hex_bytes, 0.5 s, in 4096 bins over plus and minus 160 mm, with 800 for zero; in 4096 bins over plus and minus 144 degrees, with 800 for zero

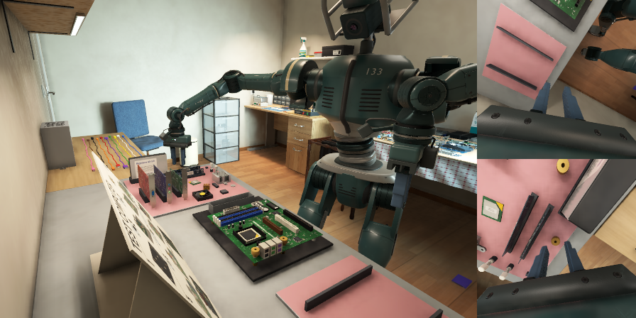R -259 386 1147, 0 100 0, -97 0 22, 32. L 332 247 512, 1 100 0, 65 0 76, 26. Base. Camera 443, 0 31 95, 100 -1 0

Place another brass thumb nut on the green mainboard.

7FC7F8960800800800B66800800800800800800C46800800800
